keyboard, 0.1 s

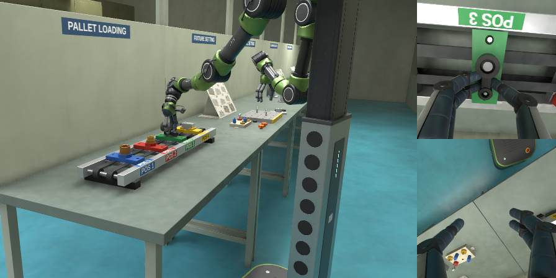R 341 270 2079, 0 100 0, -76 0 -65, 80, tips 0 -49 145, 12 48 147, -12 48 147. L -184 416 1783, 1 100 0, -40 0 -92, 13, tips 0 13 145, 12 -16 146, -12 -16 146. Base. Camera 525, 1 24 97, 100 -3 0

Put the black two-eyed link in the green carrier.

L> f3 x13
